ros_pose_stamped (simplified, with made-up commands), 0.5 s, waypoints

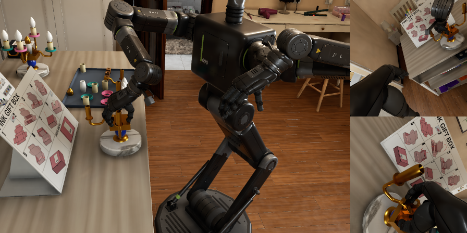R 438 -43 990, -12 -25 -96, 96 -28 -5, 47, tips 15 17 124, 24 79 125, 7 78 125, -10 41 61, -22 39 55. L 236 341 1184, 0 0 -100, -94 34 -1, 96, tips 15 12 123, 21 -106 124, 4 -106 125, -13 -107 122, -28 -104 102. Base. Camera 858 912 1652, -49 -70 -52, -84 54 5
right_pose: {position: {x: 0.4384, y: -0.0427, z: 0.9898}, orientation: {x: 0.790, y: 0.597, z: -0.125, w: 0.062}}
right_gripper: {position: 0.0470}
right_thumb: {thumb_x: 0.0153, thumb_y: 0.0165, thumb_z: 0.1243}
right_index: {index_x: 0.0242, index_y: 0.0791, index_z: 0.1249}
right_middle: {middle_x: 0.0068, middle_y: 0.0781, middle_z: 0.1251}
right_ring: {ring_x: -0.0102, ring_y: 0.0407, ring_z: 0.0608}
right_little: {little_x: -0.0215, little_y: 0.0389, little_z: 0.0550}
left_pose: {position: {x: 0.2359, y: 0.3414, z: 1.1838}, orientation: {x: -0.576, y: 0.817, z: -0.002, w: 0.001}}
left_gripper: {position: 0.0960}
left_thumb: {thumb_x: 0.0150, thumb_y: 0.0120, thumb_z: 0.1231}
left_index: {index_x: 0.0211, index_y: -0.1056, index_z: 0.1242}
left_middle: {middle_x: 0.0040, middle_y: -0.1062, middle_z: 0.1253}
left_ring: {ring_x: -0.0126, ring_y: -0.1069, ring_z: 0.1215}
left_little: {little_x: -0.0281, little_y: -0.1044, little_z: 0.1022}
base: {forward: 0.0000, left: 0.0000, turn_left: 0.000}

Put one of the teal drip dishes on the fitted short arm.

right_pose: {position: {x: 0.4385, y: -0.0424, z: 0.9898}, orientation: {x: 0.790, y: 0.597, z: -0.125, w: 0.062}}
right_gripper: {position: 0.0761}
right_thumb: {thumb_x: 0.0153, thumb_y: 0.0015, thumb_z: 0.1243}
right_index: {index_x: 0.0241, index_y: 0.0931, index_z: 0.1255}
right_middle: {middle_x: 0.0068, middle_y: 0.0921, middle_z: 0.1251}
right_ring: {ring_x: -0.0102, ring_y: 0.0402, ring_z: 0.0649}
right_little: {little_x: -0.0213, little_y: 0.0391, little_z: 0.0598}
left_pose: {position: {x: 0.2361, y: 0.3415, z: 1.1838}, orientation: {x: -0.577, y: 0.817, z: -0.003, w: 0.001}}
